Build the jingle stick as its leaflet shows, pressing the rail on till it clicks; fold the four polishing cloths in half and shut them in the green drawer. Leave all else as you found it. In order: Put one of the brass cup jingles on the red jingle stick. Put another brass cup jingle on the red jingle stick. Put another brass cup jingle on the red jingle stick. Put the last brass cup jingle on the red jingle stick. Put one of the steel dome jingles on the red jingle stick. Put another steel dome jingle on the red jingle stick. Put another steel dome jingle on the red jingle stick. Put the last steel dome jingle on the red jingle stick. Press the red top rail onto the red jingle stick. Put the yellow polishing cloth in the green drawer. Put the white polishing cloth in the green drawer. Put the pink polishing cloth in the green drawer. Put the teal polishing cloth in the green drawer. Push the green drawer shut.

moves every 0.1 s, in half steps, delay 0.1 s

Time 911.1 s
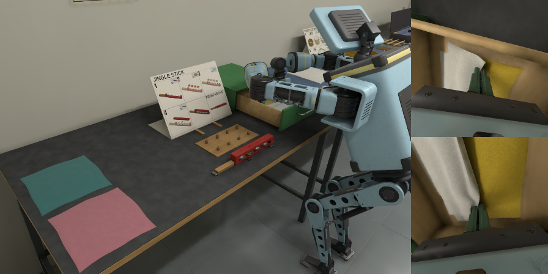C530 R619677664521595478435531569004e685621683 L585677631521595477435531570002e565619567

hold
hold
R498496502 L498496502
R495488505 L495488507
R493474507502500502500 L493474509502498502500
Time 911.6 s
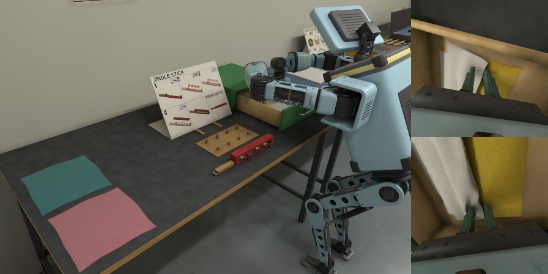C530 R619675664521595478435531569020e685620683 L584675631521595477435531570020e565619567

R491460507505500507500 L493460509505498505500
R493446505511500511500e513460508 L493446505511500509500e494462487
R498436502516500514500e521450511 L498434502516502514500e491450479
R500430500518500516528e525452511 L500430500518500516528
R500428500518500518500e523452509 L500430500518500518500
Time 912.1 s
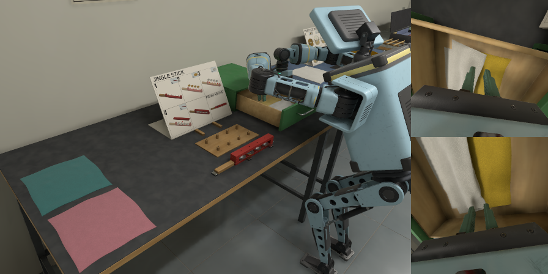C530 R618662665512598487433518572023e687613684 L583662633513598487433518572020e564611565

R507432495518502516500 L505434493516500516500
R516438482514500514500 L518438482514500514500
R528446473509500509500 L528446471511500509500
R533448466 L533450466
R533456466502500500500 L531456466
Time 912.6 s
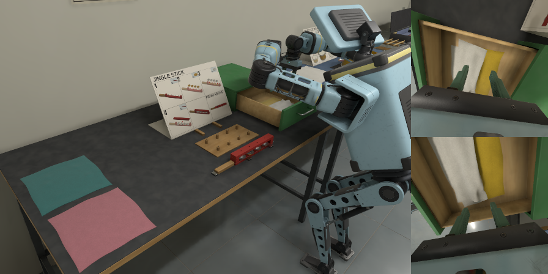C530 R622645661499600500432500573048e694601687 L588645628500600500432500573048e562601557

R526464473 L526464471
R521472481 L521474479
R514482486 L514482486
R507490491 L509490493
Re502494498 L503496496
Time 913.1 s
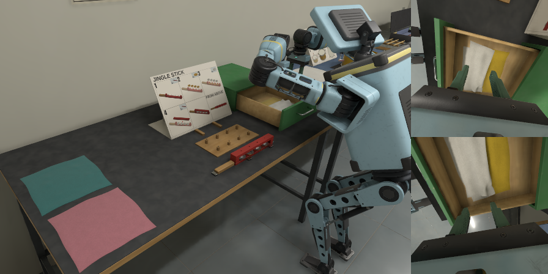C530 R628637655499600501432499573048e697596687 L594637622500600500432500573048e562596553

hold
R500500500 L500500500
hold
hold
hold
hold
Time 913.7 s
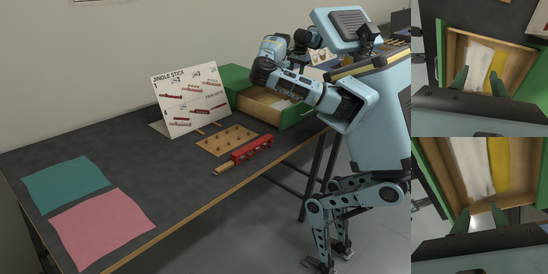C530 R628637654499600500432499573048e697596687 L594637622500600500432500573048e562597553

B500502501
B501504501
B501506501
B501508502
B501509502
B502511502
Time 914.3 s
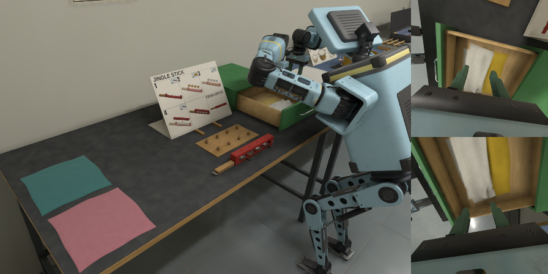C530 R625637652499600500431499573048e694596685 L591637620500600500431500573048e559597550

B502512503
B502514504
B502516504
B503517504
B503518504
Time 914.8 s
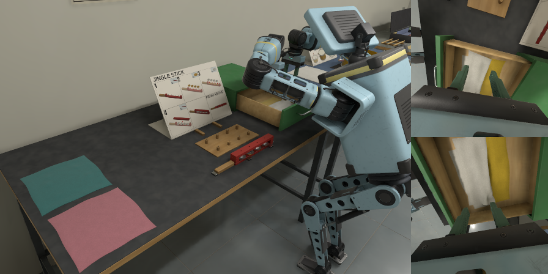C530 R619637648499600500431499572048e687596681 L585637615500600500430500572048e554597545

B503520504
B503522505
B503523506
B504524506
B504525506
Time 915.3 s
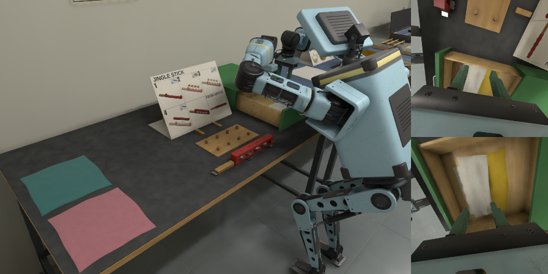C530 R606637639499600500429499570048e673596673 L573637605500600500429500570048e543597534

B504527506
B504528506
B504529507
B504530508
B505531508
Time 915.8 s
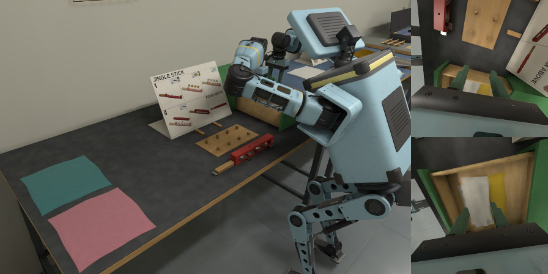C530 R591637627499600500427499569048e657596663 L559637593500600500427500569048e530597521

B505533507
B505534507
B505534508
B505535509
B505536509
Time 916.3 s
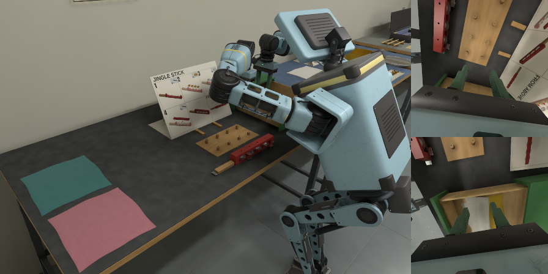C530 R574637614499600500425499566048e638596651 L543637578500600500425500566048e516597505

B506537509
B506538509
B506539509
B505539509
B505539509
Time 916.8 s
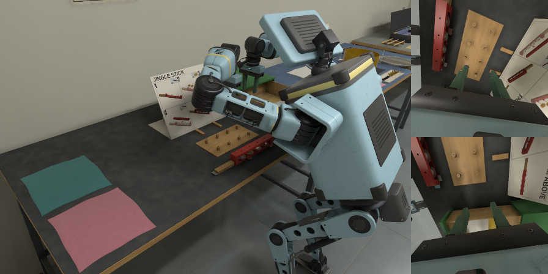C530 R555637597499600500423499564048e618596637 L525637561500600500423500564048e501597486

B506539509
B506539509
B506540509
B506541510
B506541510
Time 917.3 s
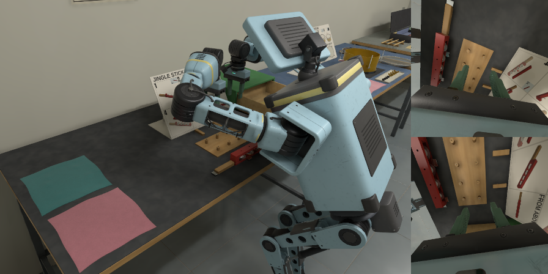C530 R536637579499600500421499561048e597596621 L507637542500600500421500561048e485597466

B506541510
B506541509
B506540509
B506540510
B505540510
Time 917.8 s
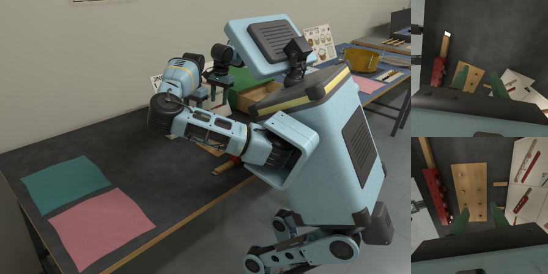C530 R516637560499600500419499558048e576596604 L489637521500600500419500558048e470597446

B505540509
B506540509
B506539509
B506538509
B506538509
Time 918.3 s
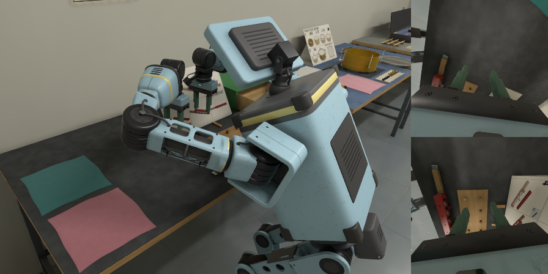C530 R500637543499600500417499555048e560596590 L474637503500600500417500555048e459597429

B505538509
B505537509
B505536509
B505535508
B505535508
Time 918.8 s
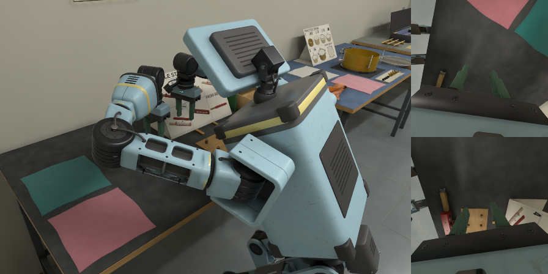C530 R482637522499600500415499552048e539596570 L458637482500600500415500552048e444597405

B505534508
B505532508
B505531507
B505530507
B504530507
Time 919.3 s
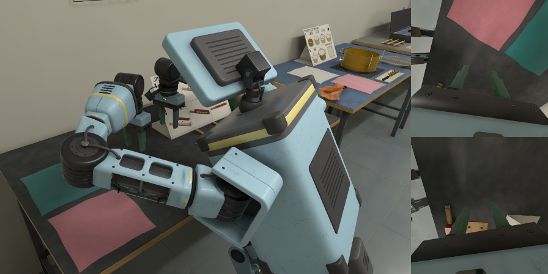C530 R470637507499600500413499550048e526596558 L446637466500600500413500550048e436597391

B504528507
B504527506
B504526506
B504524506
B503523506
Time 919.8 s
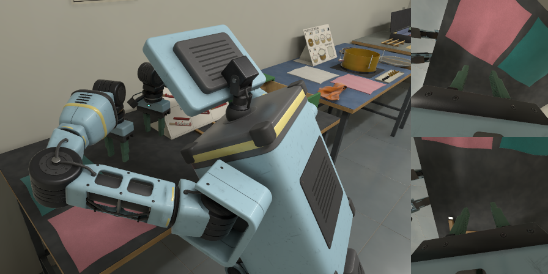C530 R457637491499600500412499548048e511596542 L435637449500600500412500547048e426597372

B503522505
B503520504
B503518504
B503517504
B502516504
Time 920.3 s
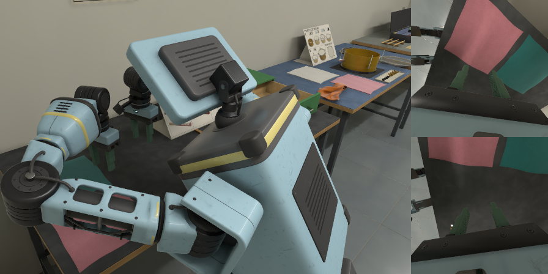C530 R449637480499600500411499546048e503596533 L428637438500600500411500546048e420597361

B502514504
B502512503
B502511502
B501509502
B501508502
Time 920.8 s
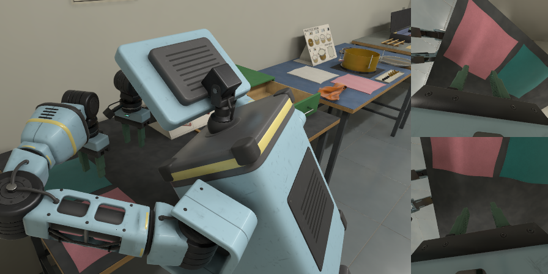C530 R444637473499600500411499545048e498596527 L423637431500600500411500545048e417597355

B501506502
B501504501
hold
hold
hold
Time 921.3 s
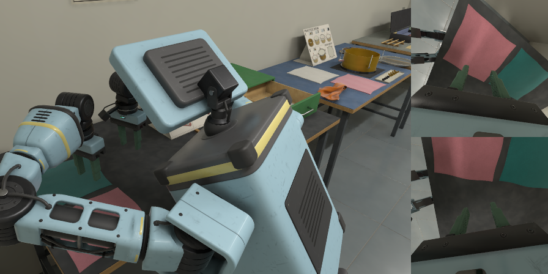C530 R442637471499600500410499545048e496596525 L422637428500600500410500544048e416597353

hold
hold
R499510494500502500497 L497510496500502500497
R500520486500506500500 L491520491500506500500
R499534474500510500500 L484536486500510500500
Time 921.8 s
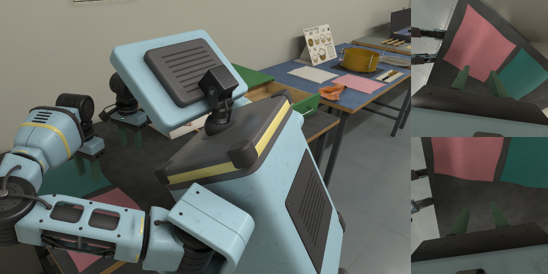C530 R443639469499600500411499546045e495597525 L421639427500600500411500546045e416598352

R497546465500514500500 L477548479500514500500
R498556457500516500500 L473558474500518500500
R498562453500518500500 L471564472500518500500
R498566451498520500500e473520474 L471568472500518500500e498530467
R496566451498520500500e471524474 L470568470500520502500
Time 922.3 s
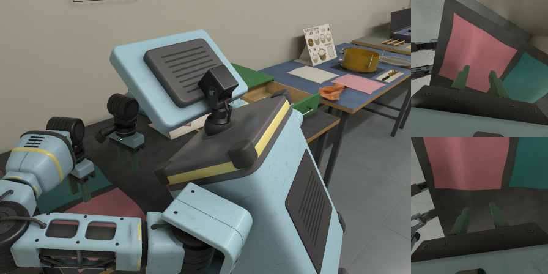C530 R442655458500600500420499560045e489603519 L414655421501600500420501560045e415608344

R496564451500520500500e472530470 L469566472502520502500e502516482
R498566453500518500500e474532468 L471568472500518500500e502538472
R499568460500516500500e478534471 L475568477500516500500e501548476
R498570467498514500500e481536479 L480572481500514500500e504536482
R499566480498508500500 L489564491
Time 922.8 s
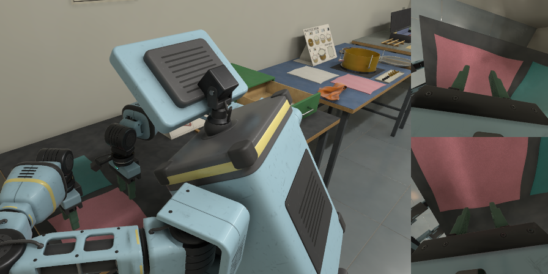C530 R441672447500600501430499571045e483610513 L407673414500600500430500572045e415615338

R501552492 L497552496
R500536500 L498536500
R500524500 L500524500
R500514500 L500512500
hold
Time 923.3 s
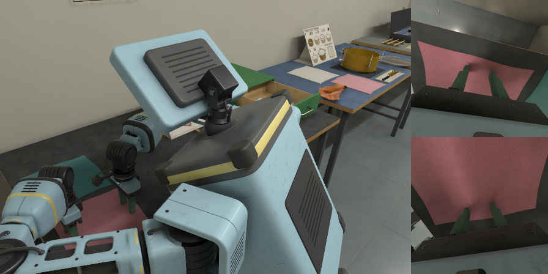C530 R441683446500600500431500573045e481617511 L406684413500600500432500573045e415621337

hold
hold
L500502500
R500502500 L500504500
R500506500 L500506500
R500506500 L500506500
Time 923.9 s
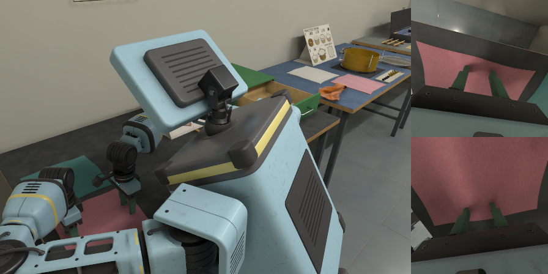C530 R441684446500600500431500573045e481618511 L406684413500600500432500573045e415621337

R500506500 L500506500
R500506500 L500508500
hold
L500506500
R500506500
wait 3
R500506500500500500500
hold
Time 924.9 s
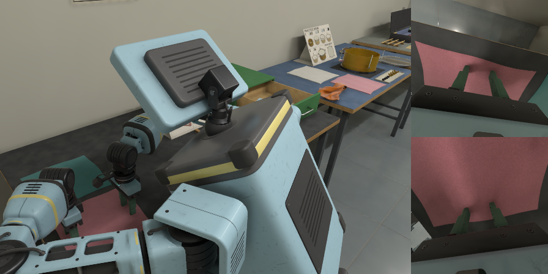C530 R441684446499600500431499573045e481618511 L406685413500600500431500573045e415622337

hold
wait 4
R500506500500500500495 L500506500500500500495
hold
hold
R498508500500500500497
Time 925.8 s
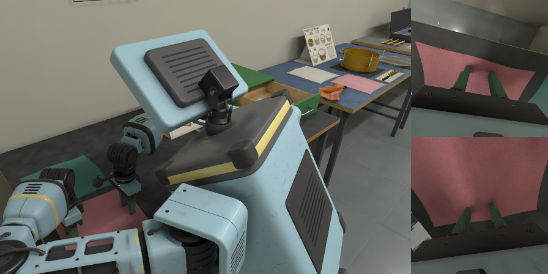C530 R441684446499600501431499573041e481618511 L406685413500600499431500573041e415622337

L500508500
R500506502
R498506502500500500497 L500506500500500498494
hold
R498506500500500500497
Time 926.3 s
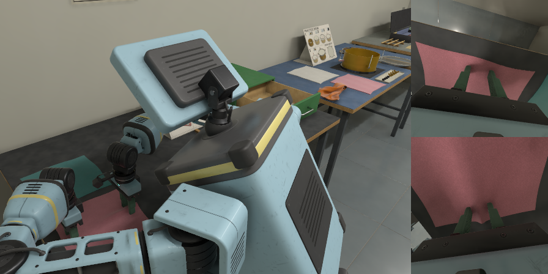C530 R441684446499600501432499573036e481618511 L406685413500600499432500573035e415622337

hold
R500506500500500500497 L500508500500500500495
hold
R500506500500500500497 L500506500
hold
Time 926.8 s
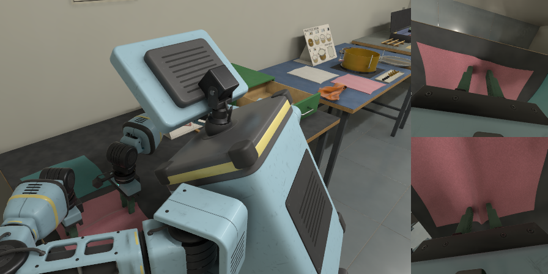C530 R441684446499600501432499573028e481618510 L406685413500600500431500573031e415622337

R500506502500500500496 L500506500500500500493
hold
R498506500500500500497
hold
R500506502500500500496 L500508500500500498494
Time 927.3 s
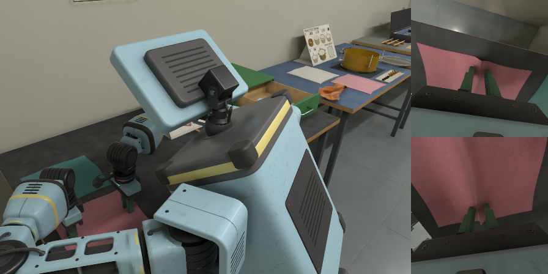C530 R441684445499600501432499573022e481618510 L406685413500600500431500573024e415622337

hold
R500506502500500500497
L498506500
R500508500500500500496 L498506500500500500493
hold
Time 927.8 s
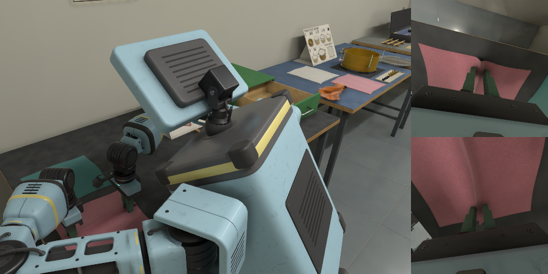C530 R441684445499600501432499573016e481618511 L406685413500600500431500573018e415622337

R500506502
R498506502500500500497
R498506502500500500495 L500508498500500500496
R500506500
R500506500 L500506498
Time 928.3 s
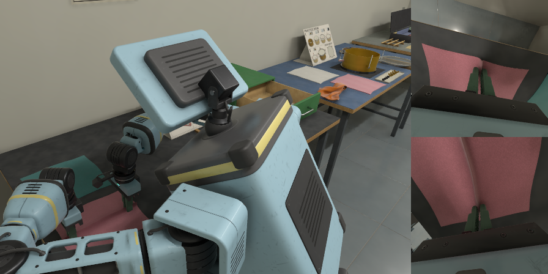C530 R441684446499600501432499573006e481618511 L406685413500600500431500573007e415622337

L500506500500500500497
R500506500500500500495
hold
hold
L498508500
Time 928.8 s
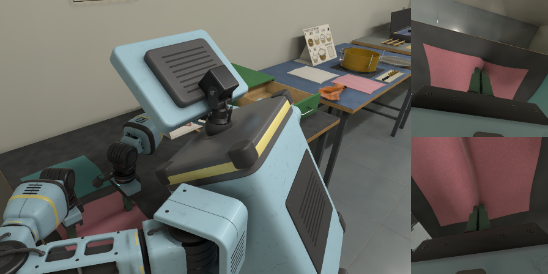C530 R441684446499600501432498573002e481618511 L406685413499600500431500573002e416622337

hold
L500506500
hold
hold
hold
hold
hold
hold
L498508500
hold
L500506500
R500508500
hold
R500506500
hold
hold
L498508500
hold
L498506500
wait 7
R500508500 L500508500
hold
R500506500 L498506500
hold
hold
hold
hold
hold
L500508500
hold
L498506500
hold
hold
hold
hold
hold
R500508500 L500508500
hold
R500506500 L498506500
hold
hold
hold
R500500500 L500500500
R500490502 L500492500
R500476502 L498476500
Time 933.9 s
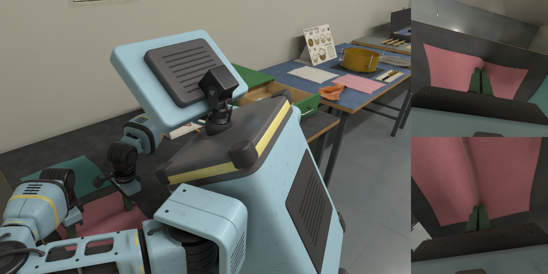C530 R441684446499600501432499573002e481618511 L406685413500600500431500573002e416622337

R500464500 L500464500
R500458500 L500456500
R500452500 L500452500
R500450500 L500450500
R500450500 L500450500
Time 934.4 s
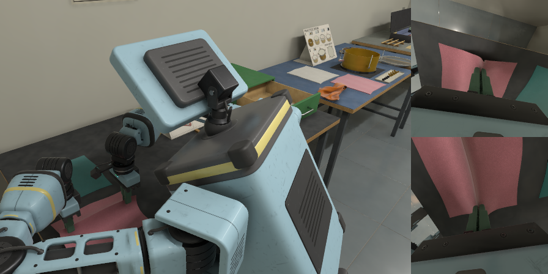C530 R441674446499600501432499573002e482613511 L406675413499600500431500573002e416618336

R500450502e503468496 L500448500e499474504
R500450502e504468497 L500450500e499474504
R502450502500498498500e502470500 L502450500e502472500
R501452504 L502452500
R499452510500494500500 L508452503500494498500
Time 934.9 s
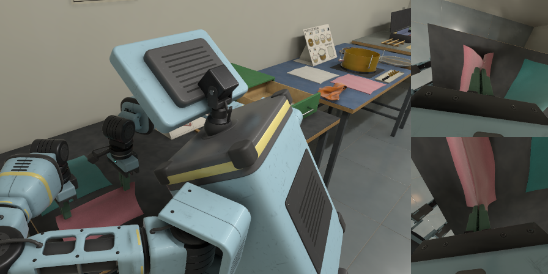C530 R441659446499600501431499573002e483604511 L406659413499600500431499573002e416610337

R500452518500488500500 L514454504500488498500
R503454523500486500500 L517454506500486500500
R507456525500486500500 L521456509498486500500
R508458529502486500500 L524458515498488500500
R508462531502486500500 L526460518500488500500
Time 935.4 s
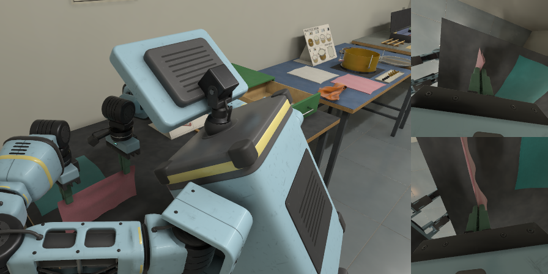C530 R442646451499600500424499565002e486599515 L411647415500600500424500565002e416604340

R510462534500488500500 L528462518500486500500
R510462534500488500500 L530462520500486500500
R510462534500486500500e523480521 L530462520500486500500e503472521
R510464534500486500500 L528464520500486500500e505466521
R510462534500486500500 L530462520500486500500e505470525
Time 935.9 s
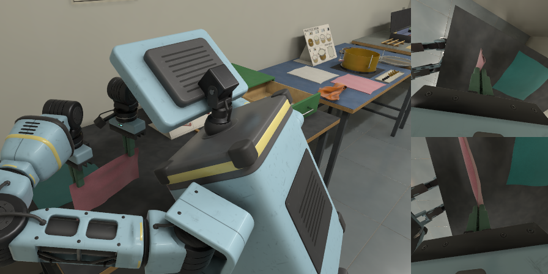C530 R444635460499600500416499555002e492594521 L419636420500600500416500555002e416597346

R510464532502486500500 L530464520500488500500
R509468527502488500500 L524468517500488500500
R507476521500492498500 L518474515500490498500
R504484515500494498500e513488508 L513482510500494498500
R501490510500496500500e512484504 L509490505
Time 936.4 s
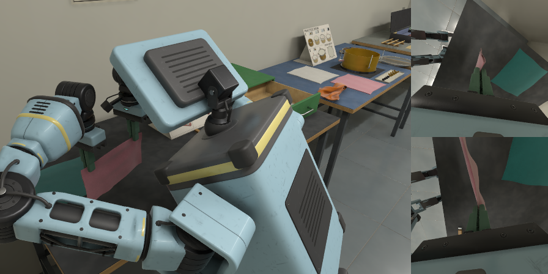C530 R447627467499600500411499546002e496592524 L425628425500600500411500546002e417593350

R501494504 L506494503500498500500
hold
hold
hold
hold
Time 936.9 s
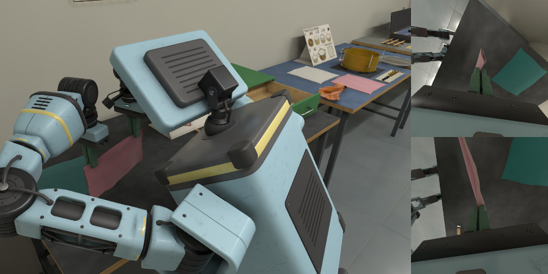C530 R447626468499600500410499544002e498590524 L426626426500600500410500544002e418592352

R500500500
hold
hold
hold
hold
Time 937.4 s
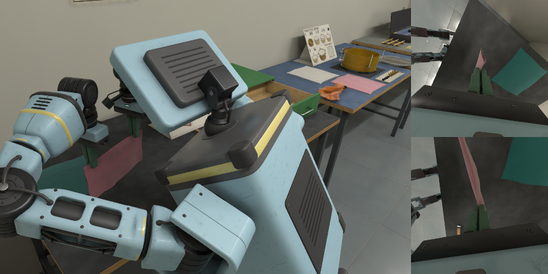C530 R447626468499600500410499544002e498590524 L426626426500600500410500544002e418592352

hold
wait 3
B500499500
B500498499
B499496499
B499494499
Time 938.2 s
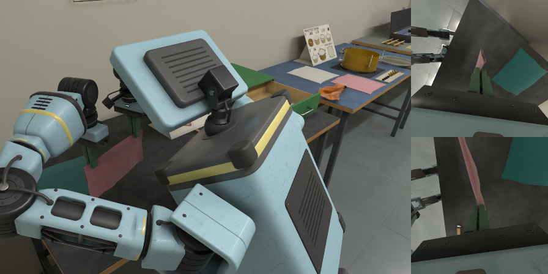C530 R448626469499600500411499545002e498590525 L426626426500600500410500544002e418592353

B499492498
B499490498
B498488498
B498486497
B498485496
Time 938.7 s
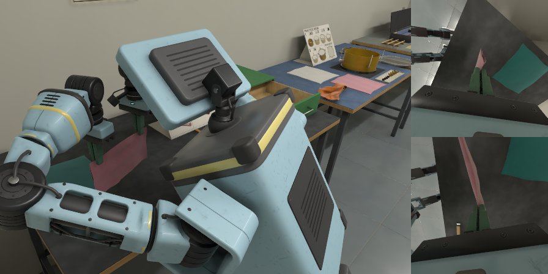C530 R451626474499600500411499545002e503590530 L430626432500600500411500545002e421592358

B497483496
B497481496
B497479495
B497477495
B496476495
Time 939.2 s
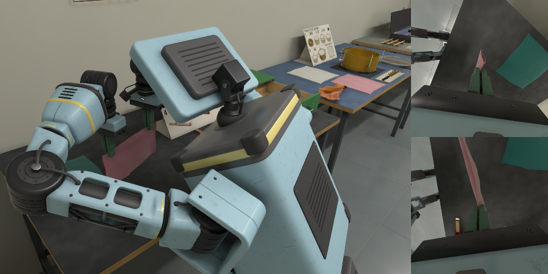C530 R458626484499600500412499547002e511590540 L436626442500600500411500547002e426592370

B496475494
B496473494
B496471494
L500500502 B496470493
B495469493
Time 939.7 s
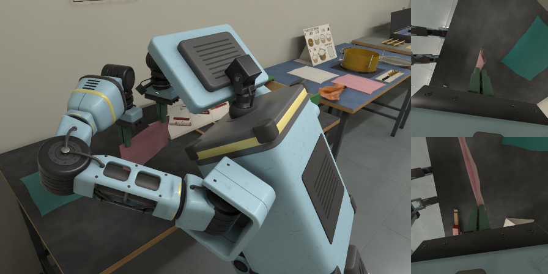C530 R469626498499600500413499549002e523590553 L446626457500600500413500548002e434592385

B495468493
B495467493
B495466492
B494465492
B494464492
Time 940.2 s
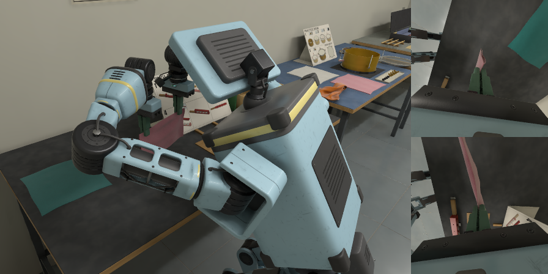C530 R481626513499600500414499551002e535590565 L457626472500600500414500551002e443592399

B494463491
B494462491
B495461491
B495461492
B494460491
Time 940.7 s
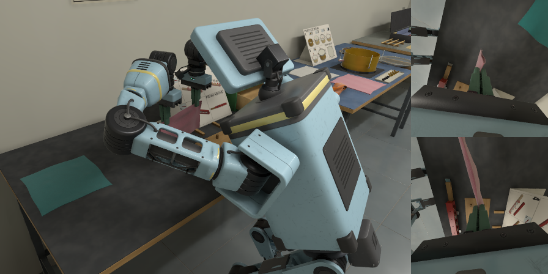C530 R497626532499600500416499554002e553590583 L471626492500600500416500553002e455592419

B493460491
B494460491
B494460491
B494460491
B494460491
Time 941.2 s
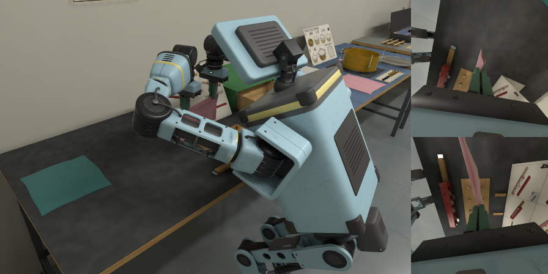C530 R514626552499600500418499557002e572590600 L487626513500600500417500556002e468592441

B494460491
B494460491
B494460491
B494461491
B494461491
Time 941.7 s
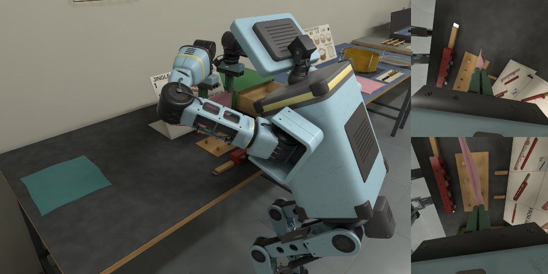C530 R532626571499600500420499559002e592590617 L504626533500600500419500559002e483592461

B494462492
B494462492
B494463492
B494464492
B495465492
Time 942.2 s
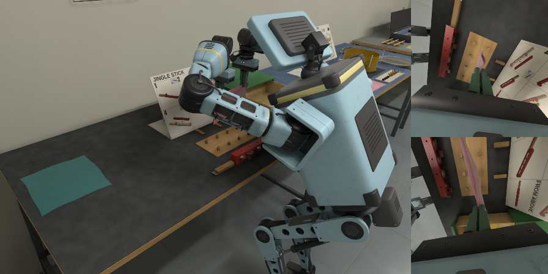C530 R552626590499600500422499562002e615590635 L522626553500600500421500562002e500592484

B495466492
B495467492
B495468493
B495469493
B496471493
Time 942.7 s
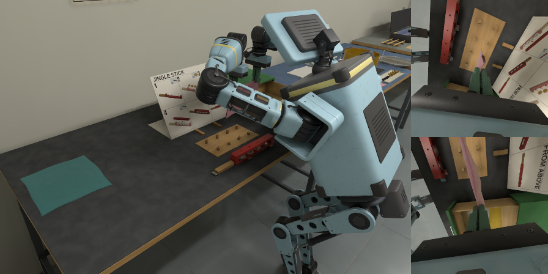C530 R568626605499600500423499564002e632590648 L538626568500600500423500564002e513592500

B496472494
B496473494
B496475494
B496477495
B497478495
